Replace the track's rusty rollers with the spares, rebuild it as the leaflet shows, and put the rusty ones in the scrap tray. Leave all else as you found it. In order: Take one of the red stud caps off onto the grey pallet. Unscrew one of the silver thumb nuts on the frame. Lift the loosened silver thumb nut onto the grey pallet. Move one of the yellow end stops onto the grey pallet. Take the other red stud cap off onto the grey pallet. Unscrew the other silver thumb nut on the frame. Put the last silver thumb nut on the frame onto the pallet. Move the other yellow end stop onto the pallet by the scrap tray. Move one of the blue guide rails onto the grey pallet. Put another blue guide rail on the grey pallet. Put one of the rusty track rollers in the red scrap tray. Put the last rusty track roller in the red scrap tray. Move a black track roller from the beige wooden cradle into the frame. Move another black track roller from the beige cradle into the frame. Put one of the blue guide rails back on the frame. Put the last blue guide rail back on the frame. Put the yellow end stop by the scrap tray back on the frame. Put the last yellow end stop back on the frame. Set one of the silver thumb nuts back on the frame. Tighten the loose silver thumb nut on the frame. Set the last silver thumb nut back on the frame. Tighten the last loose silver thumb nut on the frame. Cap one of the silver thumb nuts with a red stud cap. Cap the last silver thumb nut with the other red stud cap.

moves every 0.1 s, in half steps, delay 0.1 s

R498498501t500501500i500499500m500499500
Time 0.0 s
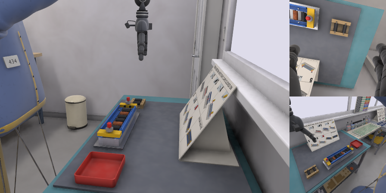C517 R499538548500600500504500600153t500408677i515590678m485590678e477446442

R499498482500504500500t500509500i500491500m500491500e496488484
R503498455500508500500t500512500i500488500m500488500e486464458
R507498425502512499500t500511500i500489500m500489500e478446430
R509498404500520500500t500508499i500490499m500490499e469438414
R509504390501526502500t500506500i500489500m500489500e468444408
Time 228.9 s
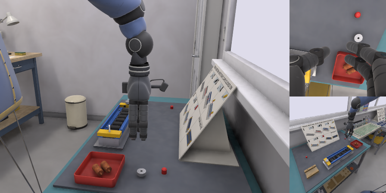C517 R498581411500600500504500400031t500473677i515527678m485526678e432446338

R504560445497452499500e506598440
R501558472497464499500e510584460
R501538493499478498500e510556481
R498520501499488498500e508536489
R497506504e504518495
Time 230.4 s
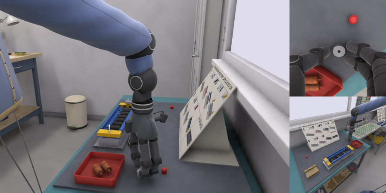C517 R500603397500600499547500412031t500473677i515527678m485526678e434476322

hold
hold
Rt500504500i500495500m500496500
R499500503t500505500
Rt500505500i500494500m500496500
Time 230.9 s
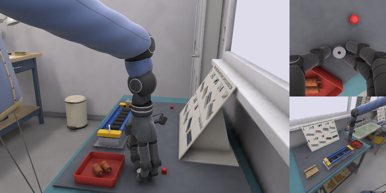C517 R500604397500600499546499411028t500475677i515526678m485525678e435477322

Rt500505500i500494500m500496500
Rt500505500i500494499m500496500
Rt500501500i500493499m500499500
Rt500499500i500493499m500501500
Rt500502499i500498499m500498499
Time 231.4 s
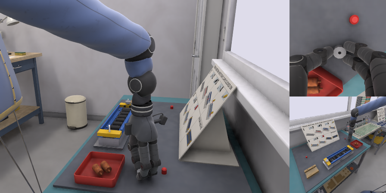C517 R500604397500600499546499411020t500480677i515521678m485522678e435477322

R496496502t500507497i500496498m500494498
R496476502t500512496i500493497m500491497
R496448505500496500500
R488420516500486500500t500508497i500494498m500493498
R476406531500476500500e486454508
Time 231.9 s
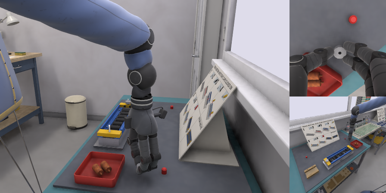C517 R499597398500600499549500413018t500481676i515521678m485521678e433475321

R460416552500470500500t500509497i500493498m500492498e492448518
R448436572499464503500t500510497i500492498m500491498e504458523
R440460583499462503500t500511496m500490497e515470531
R437476589499460503500
R431490590501460502500
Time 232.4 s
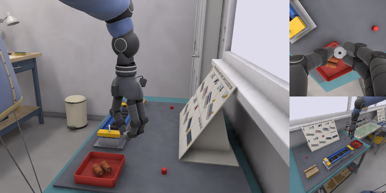C517 R487580415500600499573499432017t500481676i515520678m485521678e432462326

R433494589501462502500
R438498579501470502500e528484544
R447498570501476502500
R463498550501484502500
R476498531501492502500
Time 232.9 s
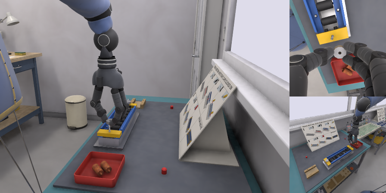C517 R471579435500600499590499456017t500481676i515520678m485521678e439456339

R488498516
hold
hold
hold
R502506512
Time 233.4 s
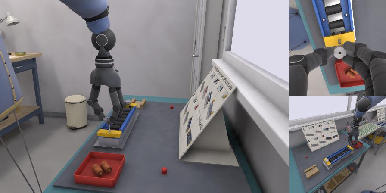C517 R469579438500600499591500458017t500481676i515520678m485521678e441456341

R505514522502500499500
R505514518
R501508506
R498508501
R496508502
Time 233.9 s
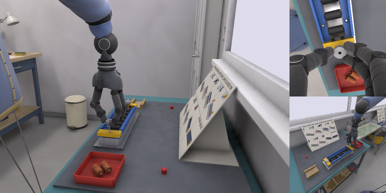C517 R470583441500600500591500458017t500481676i515520678m485521678e444458344

R496504502
hold
hold
R498500501
R500506500
R500514500
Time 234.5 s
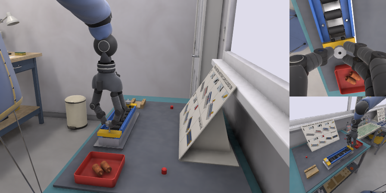C517 R470584441500600500591500458017t500481676i515520678m485521678e444459343

R498518501
R498516501499502498500
R498512501499512498500e505506504
R499504503500544500500e503506501
R499500503500578500500
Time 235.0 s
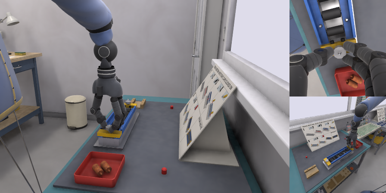C517 R470589440500600500589500455017t500481676i515520678m485521678e446461344

R499500503500592500500
R501498502500594500500e502514495
R501498502500594500500
R501498502500596500500
R501498502500594500500e502512495
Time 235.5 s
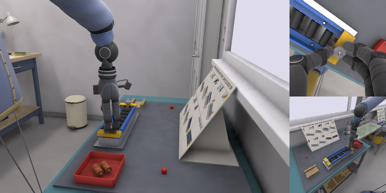C517 R470589441500600500526500404017t500481676i515519678m485520678e447464343

R500498500499596498500
R500498500499596498500
R500498500500594500500e501514493
R500498500500594500500
R498498501500594500500
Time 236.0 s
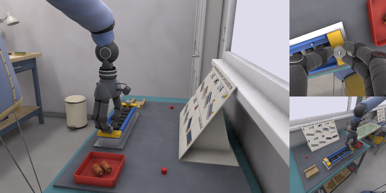C517 R471589441500600500440500420017t500481676i515519678m485520678e447467342

R497498499500596500500e500514491
R497498499500596500500
R497498499500596500500e499510494
R497498499500594500500
R496498500500594500500
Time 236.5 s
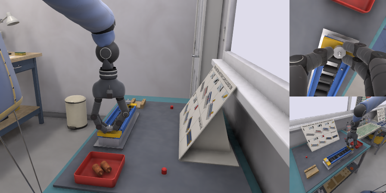C517 R472589440500600500400500498017t500481676i515519678m485520678e448470341

R496498500500594500500e499512494
R496498500500594500500
R496498502500594500500
R496498502500594500500e501514493
R495498503500594500500
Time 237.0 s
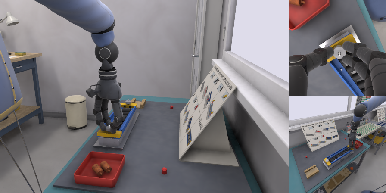C517 R471589439501600500437500577017t500481676i515519678m485520678e448473339

R495498503500596500500e500510496
R495498503500594500500
R496498505500594500500e501510497
R496498505500594500500
R496498505500596500500
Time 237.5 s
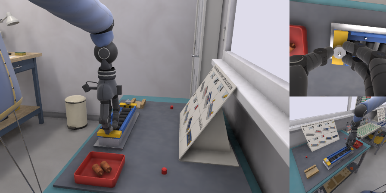C517 R470589439501600500522500598017t500481676i515519678m485520678e448475339

R497498504500596500500e502514495
R497498504500594500500
R498498505500594500500e501508497
R498498505500592500500
R498498505500562500500
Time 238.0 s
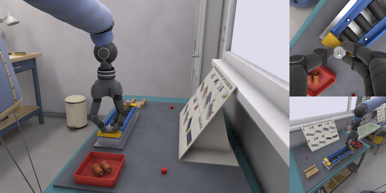C517 R470589440500600499590500543016t500481676i515519678m485519678e449477339

R499498503500524500500
hold
hold
R499496503t500507498i500496499m500495499e495488498
R499494503500492500500t500501500i500499500m500499500e492474502
